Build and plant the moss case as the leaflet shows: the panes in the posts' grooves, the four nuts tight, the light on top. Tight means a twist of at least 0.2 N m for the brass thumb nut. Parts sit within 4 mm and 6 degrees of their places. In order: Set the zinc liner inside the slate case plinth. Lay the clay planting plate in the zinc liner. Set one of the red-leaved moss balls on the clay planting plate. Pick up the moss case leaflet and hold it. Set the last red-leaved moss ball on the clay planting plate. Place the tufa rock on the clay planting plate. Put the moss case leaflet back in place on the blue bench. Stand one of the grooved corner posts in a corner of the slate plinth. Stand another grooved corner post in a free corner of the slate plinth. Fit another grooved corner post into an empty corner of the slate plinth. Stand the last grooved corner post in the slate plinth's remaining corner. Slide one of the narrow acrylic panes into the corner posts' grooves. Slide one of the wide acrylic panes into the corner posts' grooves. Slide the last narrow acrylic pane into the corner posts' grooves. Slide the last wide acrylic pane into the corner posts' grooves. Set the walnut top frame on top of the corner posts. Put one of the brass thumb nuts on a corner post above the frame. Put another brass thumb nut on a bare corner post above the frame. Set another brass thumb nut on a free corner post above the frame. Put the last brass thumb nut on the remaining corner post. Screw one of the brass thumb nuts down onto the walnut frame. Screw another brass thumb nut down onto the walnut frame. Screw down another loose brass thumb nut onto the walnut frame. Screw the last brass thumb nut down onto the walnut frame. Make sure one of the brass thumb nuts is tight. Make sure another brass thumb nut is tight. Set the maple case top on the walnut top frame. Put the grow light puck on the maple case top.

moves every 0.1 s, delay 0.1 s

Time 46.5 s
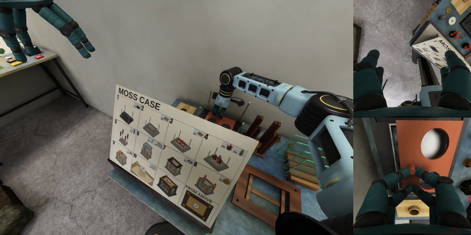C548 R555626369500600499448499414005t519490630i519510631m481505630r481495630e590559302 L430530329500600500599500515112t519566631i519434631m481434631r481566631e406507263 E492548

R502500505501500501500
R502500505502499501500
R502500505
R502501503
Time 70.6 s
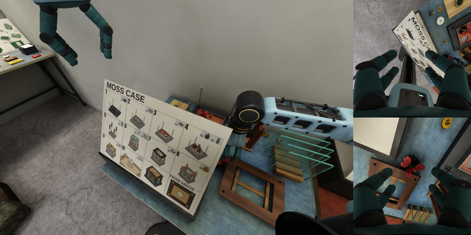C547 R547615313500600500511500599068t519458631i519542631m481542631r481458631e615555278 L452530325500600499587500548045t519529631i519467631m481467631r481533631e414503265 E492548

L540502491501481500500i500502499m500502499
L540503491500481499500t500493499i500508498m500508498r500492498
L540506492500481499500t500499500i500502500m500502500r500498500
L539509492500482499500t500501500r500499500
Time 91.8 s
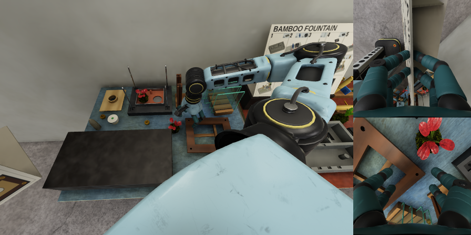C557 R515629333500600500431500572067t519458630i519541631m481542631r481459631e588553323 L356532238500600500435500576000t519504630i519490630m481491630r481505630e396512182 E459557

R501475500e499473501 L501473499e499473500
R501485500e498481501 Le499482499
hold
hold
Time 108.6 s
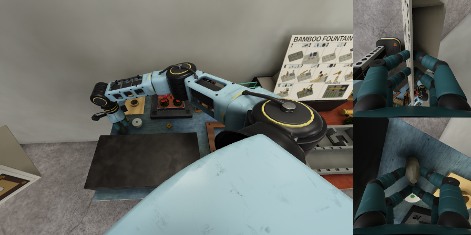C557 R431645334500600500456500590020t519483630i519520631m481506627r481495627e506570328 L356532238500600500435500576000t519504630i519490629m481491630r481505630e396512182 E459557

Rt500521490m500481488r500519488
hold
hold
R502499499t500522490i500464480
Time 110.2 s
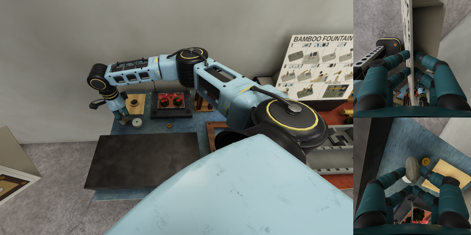C557 R437627339500600500448500586020t519483630i519520631m481506626r481495627e512562334 L356532238500600500435500576000t519504630i519490629m481491630r481505630e397512182 E459557

R540446538500483500500
R544452541500481499500
R547461544500480499500 Lm500517491r500484491
R551474548500478499500e537486508
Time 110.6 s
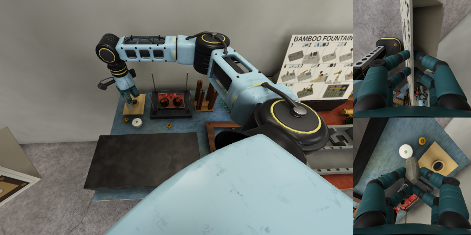C557 R449610352499600500433499574020t519483630i519520631m481506626r481495627e525555340 L356532238500600500435500576000t519504630i519490629m481491630r481505630e396512182 E459557

R554487551499477499500
R556495552500476499500t499521490
R557499553500476499500
R557499553500476500500
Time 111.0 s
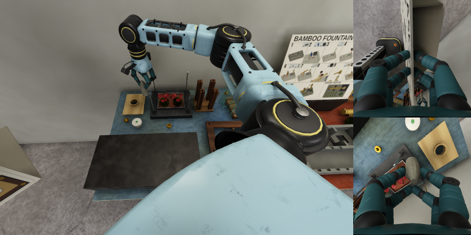C557 R466605368499600500416500554020t519483630i519520631m481506626r481495627e538551342 L356531238500600500435500576000t519504630i519490629m481491630r481505630e396512182 E459557

R556502552500476500500
R552510548500478500500
R546523542501480499500e512505499
R532540529501486499500e504510499
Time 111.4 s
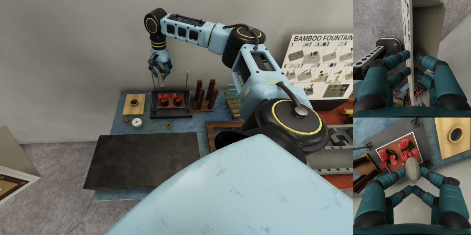C557 R483607385499600499405499531020t518483630i519520631m481506626r481495627e547552342 L356531238500600500435500576000t519504630i519490629m481491630r481505630e396512182 E459557

R517553515
R507553505
R502544500
R501528498
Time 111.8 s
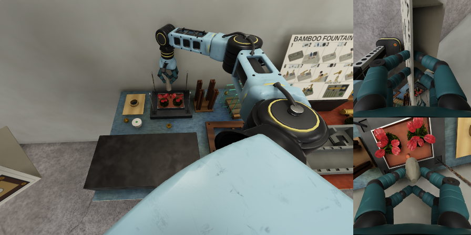C557 R489623390500600499402500522020t518483630i519520631m481506626r481495627e548556341 L356532238500600500435500576000t519504630i519490629m481491630r481505630e396512182 E459557

hold
hold
hold
hold
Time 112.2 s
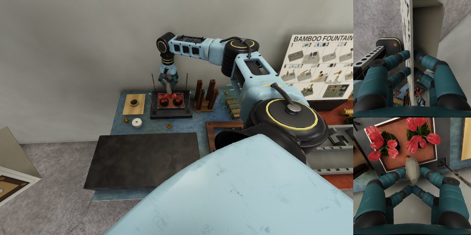C557 R490628390500600500402500522020t518483630i519520631m481506626r481495627e547559341 L356532237500600500435500576000t519504630i519490629m481491630r481505630e396512182 E459557

hold
Rt501521491i499464479
R500499499
R499499499
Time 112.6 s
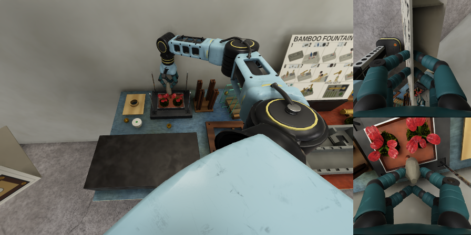C557 R490628390500600500402500522020t518483630i519520631m481506626r481495627e548559341 L356532238500600500435500576000t519504630i519490629m481491630r481505630e396512182 E459557

hold
R500499499
hold
hold
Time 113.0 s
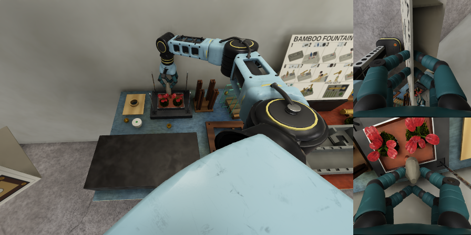C557 R489628390500600500402500522020t519483630i519519631m481506626r481495627e547559341 L356532238500600500435500576000t519504630i519490629m481491630r481505630e396512182 E459557

R502500498
R504500497
R506501496500501500500
R507501495
R507502495
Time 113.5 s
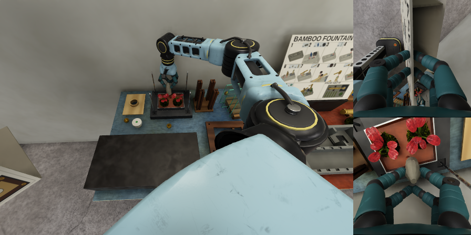C557 R490629390500600500402500522020t519483630i519519631m481506626r481495627e548559341 L356532238500600500435500576000t519504630i519490629m481491630r481505630e396512182 E459557

R506502495
R506503496500501500500
R505505496
R503506497
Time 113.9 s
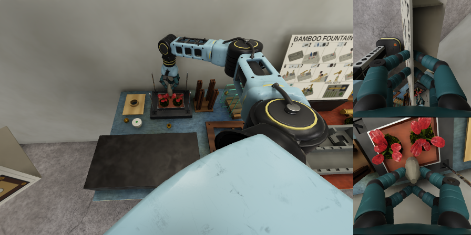C557 R491629388500600500403500523020t519483630i519519631m481506626r481495627e550559341 L356532238500600500435500576000t519504630i519490629m481491630r481505630e396512182 E459557

R502507498
R501507499
R501507499
R501506499
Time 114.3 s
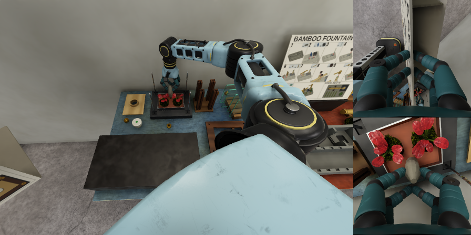C557 R492632388500600500403500524020t519483630i519519631m481506626r481495627e551560341 L356532238500600500435500576000t519504630i519490629m481491630r481505630e396512182 E459557

R501506499
R501507499
R501507499
R501507499
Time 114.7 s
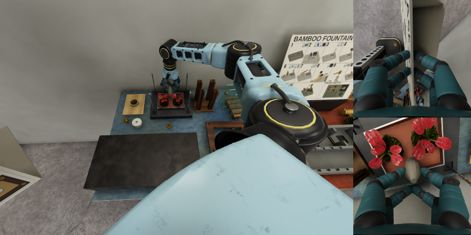C557 R492634388500600500403500523020t519483630i519519631m481506626r481495627e550561340 L356532238500600500435500576000t519504630i519490629m481491630r481505630e396512182 E459557

R501507499
R501505499
hold
R501501499
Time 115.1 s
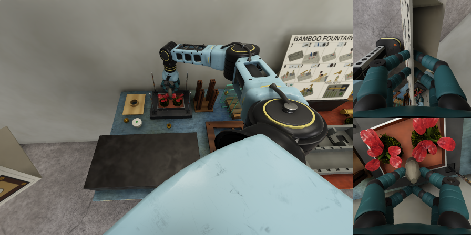C557 R492637388500600500403500523020t519483630i519519631m481506626r481495627e550562340 L356532238500600500435500576000t519504630i519490629m481491630r481505630e396512182 E459557

hold
hold
Rt500511496i499480492m500490495r500510495
Rt500501500i500501500m500501500r500501500
